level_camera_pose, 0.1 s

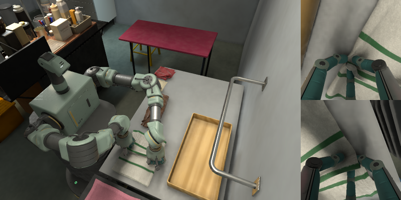R -173 973 542, 1 100 0, -9 0 100, 20, tips 0 -24 146, 10 5 147, -17 10 146. L -13 973 466, 0 100 0, -82 0 -57, 17, tips 0 11 146, 14 -8 147, -19 -12 146. Base. Camera 1769, -3 73 68, 100 4 0
R457743385501600500491500600020t500500500i500500500m500500500 L497743366500600500418500443017t500500500i500500500m500500500 B500500500

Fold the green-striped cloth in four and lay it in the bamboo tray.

R457744385500600500491500600016t500499501i495497500m503498501 L497744367500600500418500443000t500496501i496503500m503502501
